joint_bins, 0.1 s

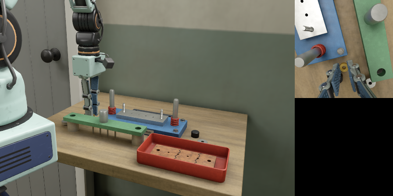R joints -17 25 6 128 -7 26 100, 376 140 42, 1 0 -100, -95 -32 -1, 18. Torso joints 382. Base. Camera -134 -499 355, 74 59 -31, 63 -77 3

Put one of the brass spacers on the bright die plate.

134 119 129 132 130 133 122 0 128 128 128 128
